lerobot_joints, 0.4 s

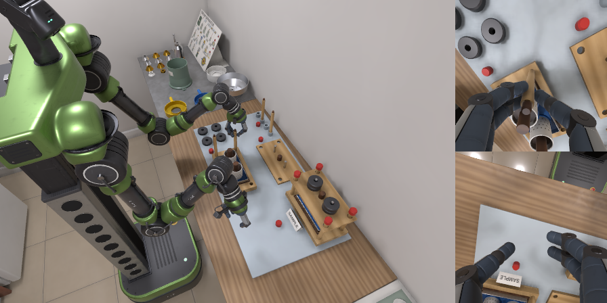R joints 12 1 137 -36 -111 -142, 399 -350 191, 0 0 -100, -32 95 0, 43, tips 0 -31 145, 12 30 147, -12 30 147. L joints -14 20 106 14 -91 161, 582 70 164, -3 3 -100, 79 -61 -4, 8, tips 0 12 145, 12 -12 146, -12 -13 147. Torso joints 616. Base. Camera 230 -763 1085, 22 61 -76, 92 -38 -4
{"right_j1.pos": 11.8, "right_j2.pos": 0.9, "right_j3.pos": 137.5, "right_j4.pos": -36.3, "right_j5.pos": -110.6, "right_j6.pos": -142.3, "right_grip.pos": 34, "right_thumb_x.pos": 0.0, "right_thumb_y.pos": -30.8, "right_thumb_z.pos": 145.2, "right_index_x.pos": 11.5, "right_index_y.pos": 29.5, "right_index_z.pos": 146.9, "right_middle_x.pos": -11.5, "right_middle_y.pos": 29.7, "right_middle_z.pos": 146.6, "left_j1.pos": -14.0, "left_j2.pos": 20.4, "left_j3.pos": 105.8, "left_j4.pos": 14.0, "left_j5.pos": -90.6, "left_j6.pos": 161.1, "left_grip.pos": 6, "left_thumb_x.pos": 0.0, "left_thumb_y.pos": 12.5, "left_thumb_z.pos": 145.3, "left_index_x.pos": 11.5, "left_index_y.pos": -12.2, "left_index_z.pos": 146.3, "left_middle_x.pos": -11.5, "left_middle_y.pos": -12.7, "left_middle_z.pos": 146.9, "t1.pos": 616.1, "forward.pos": 0.0, "left.pos": 0.0, "turn_left.pos": 0.0}

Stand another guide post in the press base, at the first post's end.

{"right_j1.pos": 11.8, "right_j2.pos": 0.9, "right_j3.pos": 137.5, "right_j4.pos": -36.3, "right_j5.pos": -110.6, "right_j6.pos": -142.3, "right_grip.pos": 34, "right_thumb_x.pos": 0.0, "right_thumb_y.pos": -30.9, "right_thumb_z.pos": 145.1, "right_index_x.pos": 11.5, "right_index_y.pos": 29.4, "right_index_z.pos": 146.8, "right_middle_x.pos": -11.5, "right_middle_y.pos": 29.9, "right_middle_z.pos": 146.5, "left_j1.pos": -14.0, "left_j2.pos": 23.7, "left_j3.pos": 108.3, "left_j4.pos": 14.1, "left_j5.pos": -96.4, "left_j6.pos": 162.4, "left_grip.pos": 20, "left_thumb_x.pos": 0.0, "left_thumb_y.pos": 21.2, "left_thumb_z.pos": 145.2, "left_index_x.pos": 11.5, "left_index_y.pos": -21.0, "left_index_z.pos": 146.3, "left_middle_x.pos": -11.5, "left_middle_y.pos": -21.4, "left_middle_z.pos": 146.7, "t1.pos": 616.1, "forward.pos": -0.1, "left.pos": 0.0, "turn_left.pos": 0.0}
